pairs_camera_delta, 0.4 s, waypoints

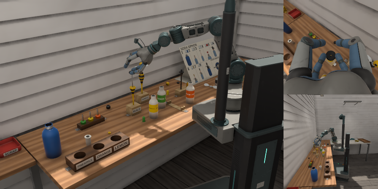R -67 -157 1718, -74 56 38, 57 22 79, 50, tips 0 -34 158, 35 0 157, 0 35 157, -35 0 158. Base. Camera 859, -3 -91 -41

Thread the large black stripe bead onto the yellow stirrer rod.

position x=+1 y=+19 z=+8 grip=-15 index index_x=+0 index_y=+0 index_z=+0 middle middle_x=+0 middle_y=-5 middle_z=-1 ring ring_x=+6 ring_y=+0 ring_z=-2 | base forward=+0 left=+0 turn_left=+0.0
